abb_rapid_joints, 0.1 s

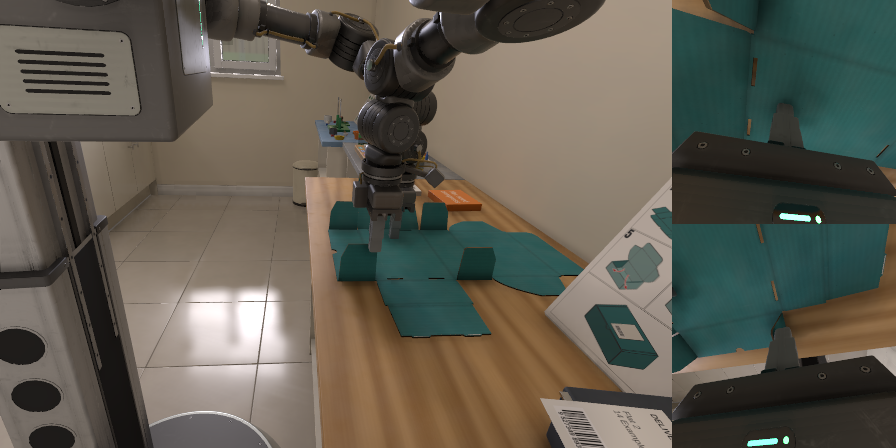R joints 89 2 -113 107 -64 -9 19, 407 -12 82, 2 7 -100, -10 -99 -7, 0. L joints 84 18 -119 88 -59 -5 -26, 516 173 15, 0 0 -100, -10 -99 0, 0. Torso joints 786. Base. Camera 211 -578 366, 20 90 -39, 98 -19 5
T_ROB_R: MoveAbsJ [89.4,1.8,-112.9,107.0,-64.5,-8.9,19.0], vmax, fine, tool0;
T_ROB_R: g_MoveTo 0.0;
T_ROB_L: MoveAbsJ [84.4,18.5,-118.9,88.4,-59.2,-4.6,-25.8], vmax, fine, tool0;
T_ROB_L: g_MoveTo 0.0;
Set_torso [785.6];
Set_base [0.0,0.0,0.0];

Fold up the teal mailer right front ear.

T_ROB_R: MoveAbsJ [91.4,6.5,-114.0,106.9,-66.5,-5.4,14.5], vmax, fine, tool0;
T_ROB_L: MoveAbsJ [83.7,18.2,-119.2,87.3,-58.5,-4.7,-26.5], vmax, fine, tool0;
T_ROB_L: g_MoveTo 0.4;
